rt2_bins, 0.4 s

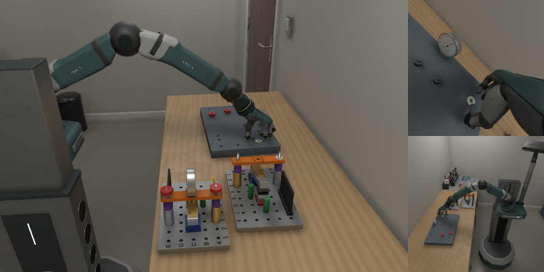R 135 -720 38, 0 0 -100, 8 -100 0, 17, tips 17 25 107, 17 69 108, 6 44 74. Base. Camera -880 -467 596, 88 -5 -46, -6 -100 -2

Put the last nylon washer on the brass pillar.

0 128 128 119 128 128 128 209 128 128 128 128 128 128 128 128 128 128 128 128
